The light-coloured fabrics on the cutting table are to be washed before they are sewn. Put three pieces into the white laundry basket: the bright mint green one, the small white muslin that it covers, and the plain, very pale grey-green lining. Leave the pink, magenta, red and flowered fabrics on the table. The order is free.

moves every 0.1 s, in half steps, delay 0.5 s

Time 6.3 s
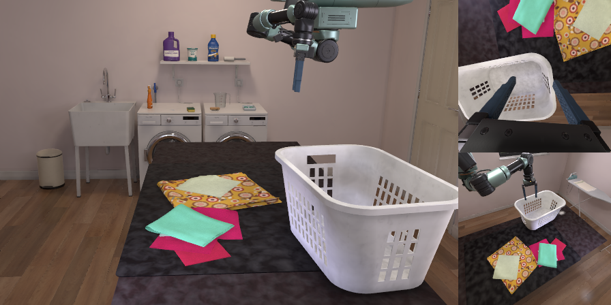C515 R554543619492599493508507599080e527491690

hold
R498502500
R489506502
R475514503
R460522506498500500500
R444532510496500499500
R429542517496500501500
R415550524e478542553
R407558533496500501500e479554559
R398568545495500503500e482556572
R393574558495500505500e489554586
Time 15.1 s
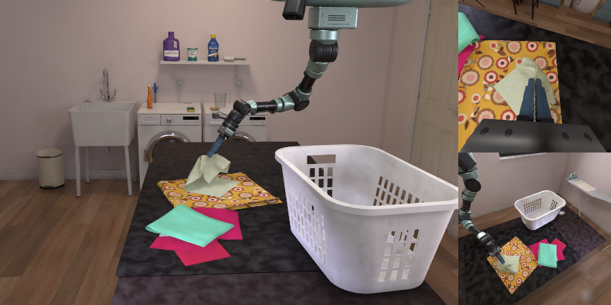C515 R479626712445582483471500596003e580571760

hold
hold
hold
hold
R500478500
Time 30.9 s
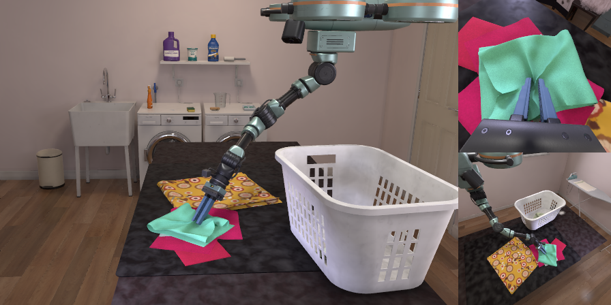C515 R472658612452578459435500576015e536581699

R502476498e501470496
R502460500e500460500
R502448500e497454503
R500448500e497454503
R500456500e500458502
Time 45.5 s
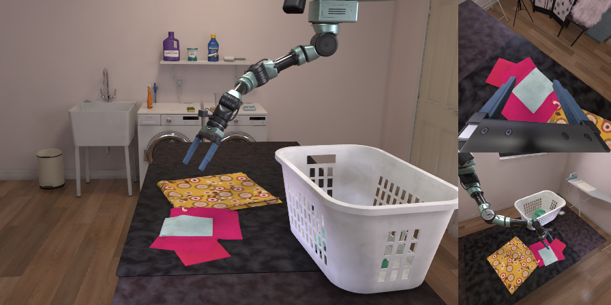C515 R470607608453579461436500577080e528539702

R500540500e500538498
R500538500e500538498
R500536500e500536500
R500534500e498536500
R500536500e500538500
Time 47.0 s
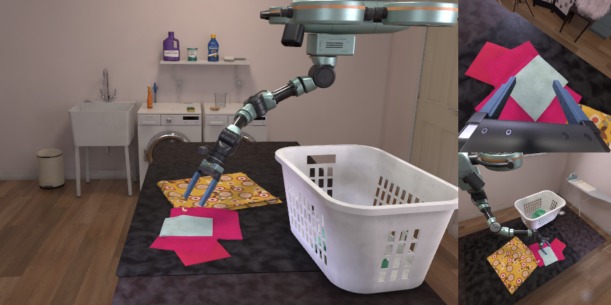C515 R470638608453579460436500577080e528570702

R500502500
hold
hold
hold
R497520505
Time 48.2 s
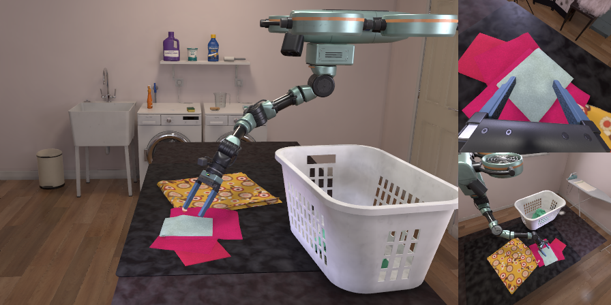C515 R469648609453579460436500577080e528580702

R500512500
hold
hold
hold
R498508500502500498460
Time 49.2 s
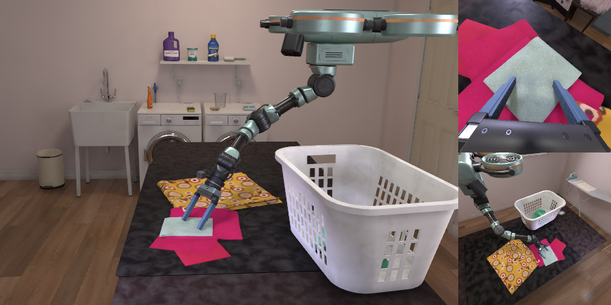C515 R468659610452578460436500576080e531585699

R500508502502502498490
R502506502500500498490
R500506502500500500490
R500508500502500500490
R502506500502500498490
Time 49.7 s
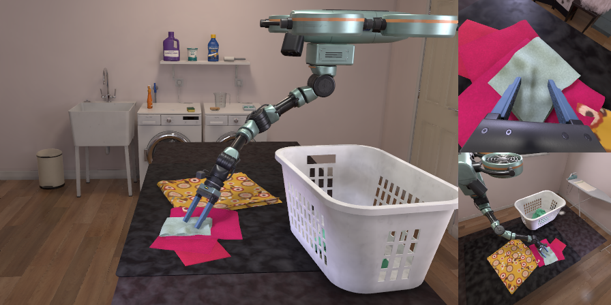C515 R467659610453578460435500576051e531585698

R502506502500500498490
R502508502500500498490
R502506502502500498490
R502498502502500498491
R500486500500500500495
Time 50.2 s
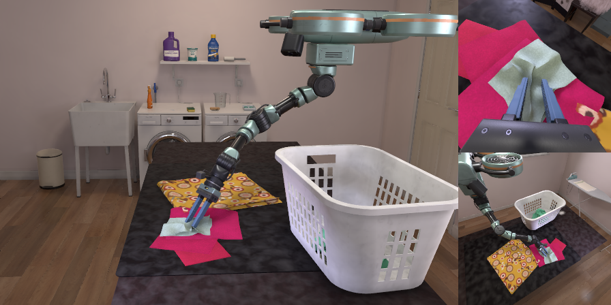C515 R467659610452578460435499576029e531585698

R500464500500502500495
R500444500
R500428500500500500500
R500416500
R498414500
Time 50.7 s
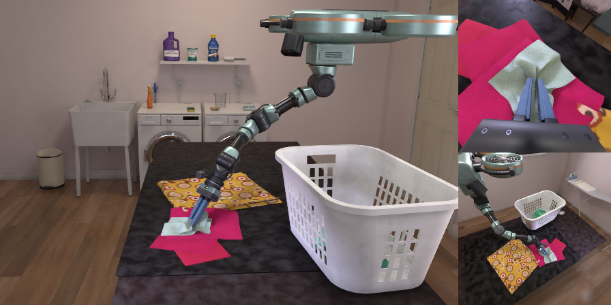C515 R468659610453579460435500576010e531585698

R500422500
R500434500
R500450500
R500468500
R500486500
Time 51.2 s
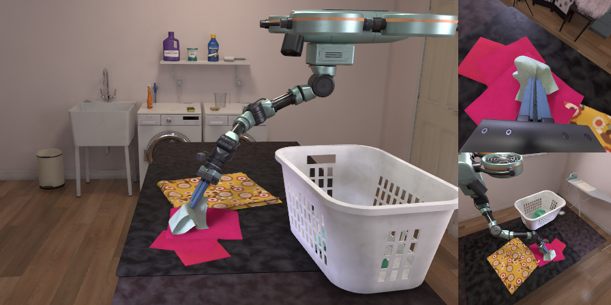C515 R468641610452579460436500577003e527579703

hold
hold
hold
hold
hold
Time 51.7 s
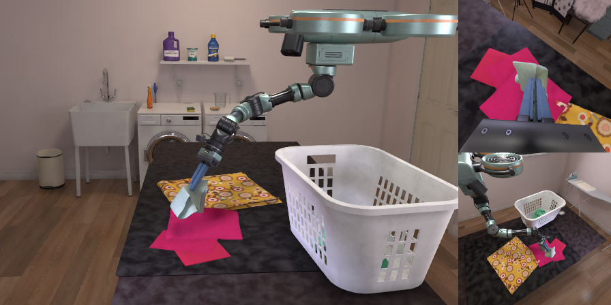C515 R468626610452579461436500577003e524572706

hold
hold
hold
hold
hold
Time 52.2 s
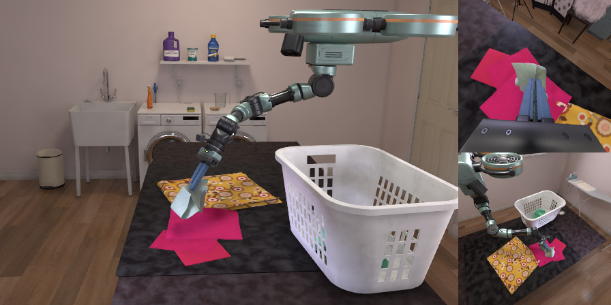C515 R468626610453579461436500577003e524571706

hold
hold
hold
hold
hold
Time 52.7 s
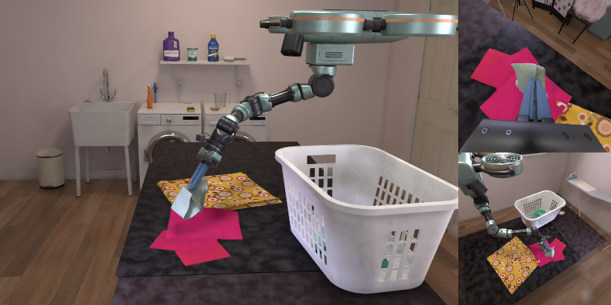C515 R468627610453579461436500577003e524572706

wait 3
R500496500
R502478498
R505456497
R518436494500496500500
R533422489500494500500e489458506
R553420481500492500500
R567424476498488502500
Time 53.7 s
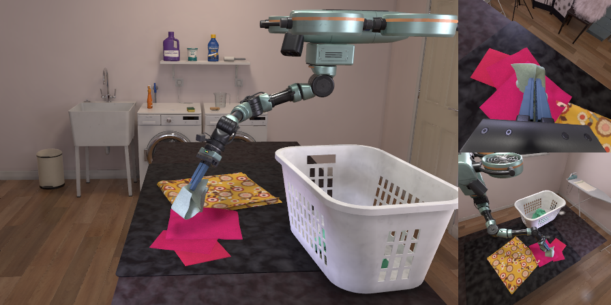C515 R468626610453579461436500577003e524571706

R572424473495488505500
R571422475492488507500
R572422473492486508500
R572424473490486508500
R574426471490486506500
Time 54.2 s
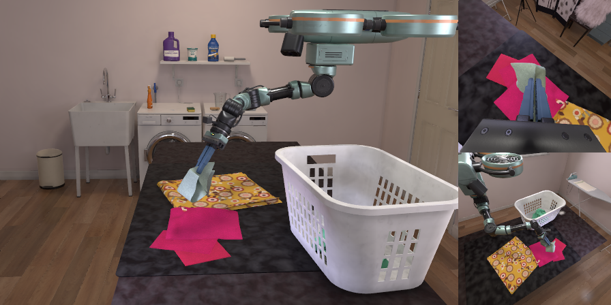C515 R475609607454579458433500574003e521563707

R576426472495486505500
R580432470497484503500
R585438469498482502500
R589444468498482500500
R593450469498482500500
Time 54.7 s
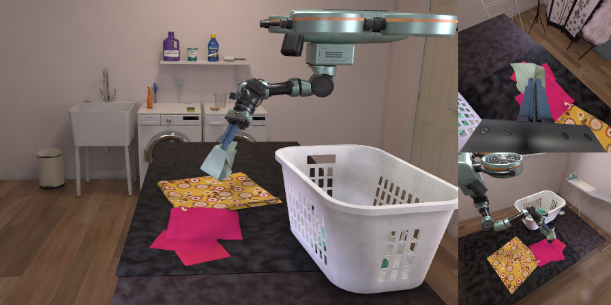C515 R495587600455572447424500565003e520555707

R595456468498480500500
R598464466500478500500
R602472465500478500500
R602478465500478500500
R604486465500478500500
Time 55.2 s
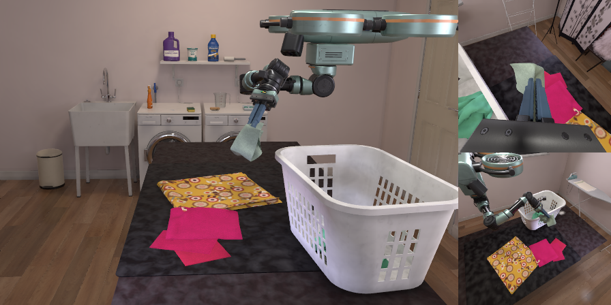C515 R518569592462569438415499552003e521546700

R604492465500478500500
R606500466500478500500
R606506466498478500500
R601516467498478500500
R597530468500478498500
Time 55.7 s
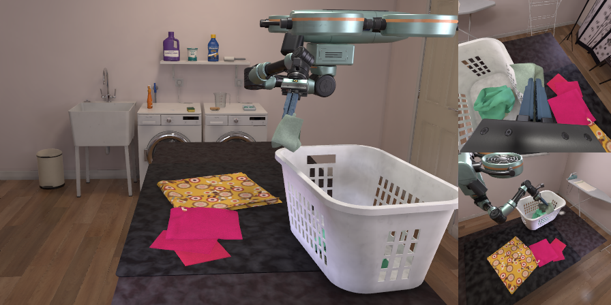C515 R545559582475568432406500535003e525540687

R588550470500480498500
R577570476502484500500
R559586482504488499500
R541596489506492499500
R521604496510496500500
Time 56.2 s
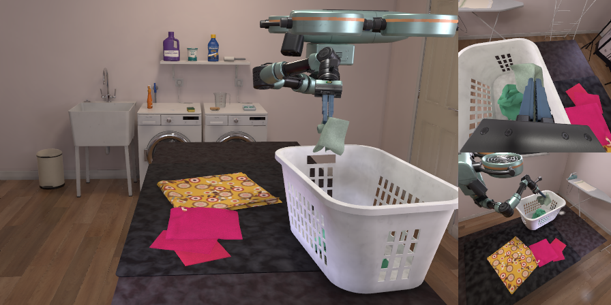C515 R574560573489568428401499514003e533538672

R510608500515498499500
R503608503515500499500
R499606504515500499500
R499600504514500501500
R500590502512500501500
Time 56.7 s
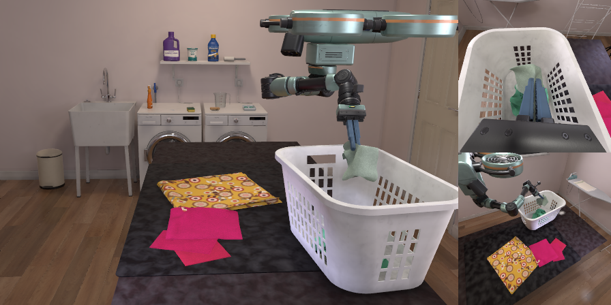C515 R594580566499571429400500501003e540547663

R500572502508500500500
R500552502506500499500
R500526502
hold
R500500500
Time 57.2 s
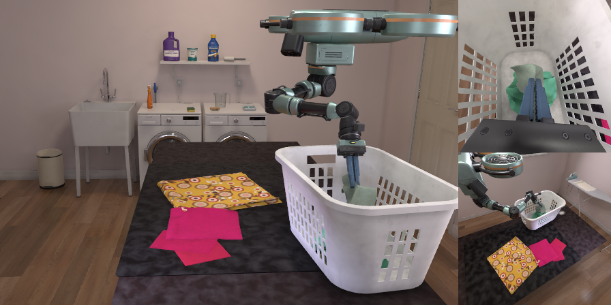C515 R595610567500580440400500500003e543559660

hold
hold
hold
R500496500500500500540
R500494500500500500540
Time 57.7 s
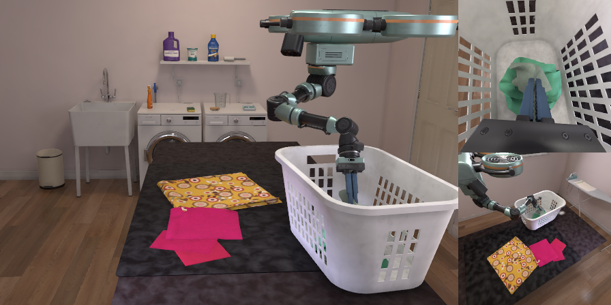C515 R595622567500583444400500500003e545564660

R500492500500500500540
R500488500500500500540
R500474500500500500540
R500456502500500500528
R499436504
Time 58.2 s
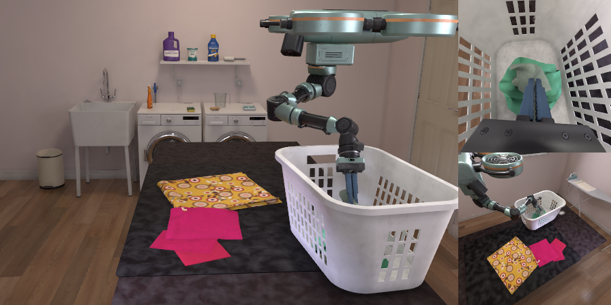C515 R595622567500583444400500500009e545564660

R499418504
R499408504
R501400504
R501398506
R501400506
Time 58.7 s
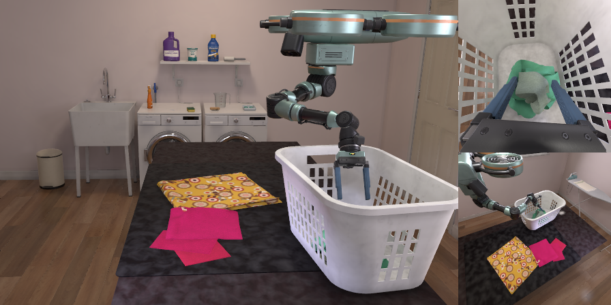C515 R595616567500583444400500500080e545561659

R499408504
R500418502
R502434502
R502452502
R500474500
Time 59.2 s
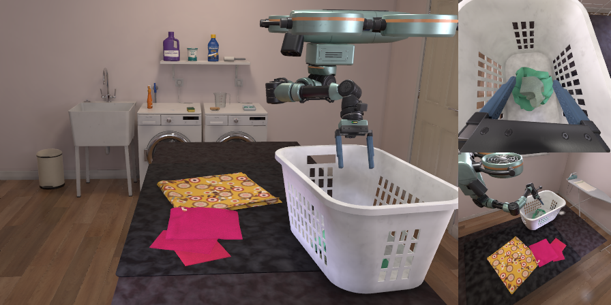C515 R595590569500583444400500500080e543548659

hold
hold
hold
hold
hold
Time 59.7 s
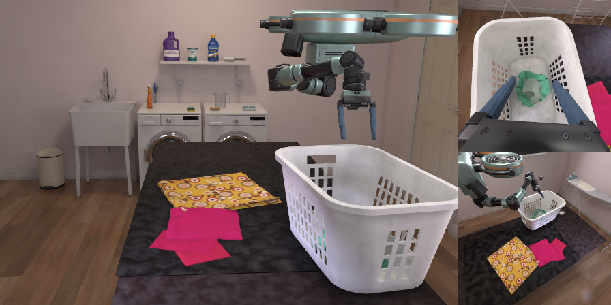C515 R595569570500583444400500500080e545537658

hold
hold
hold
hold
hold
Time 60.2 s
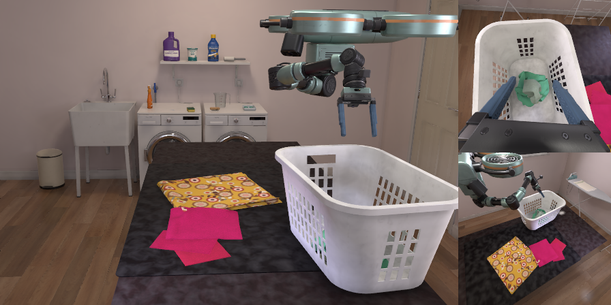C515 R595568570500583444400500500080e545536658

hold
hold
hold
hold
hold
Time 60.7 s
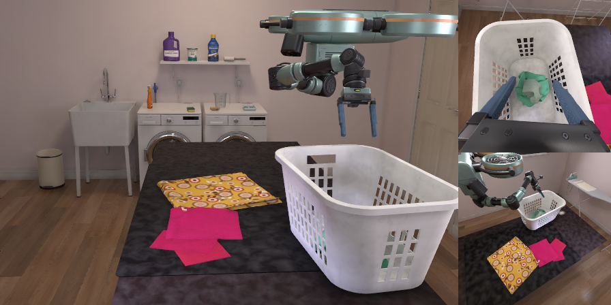C515 R595568570500583444400500500080e545536658

done
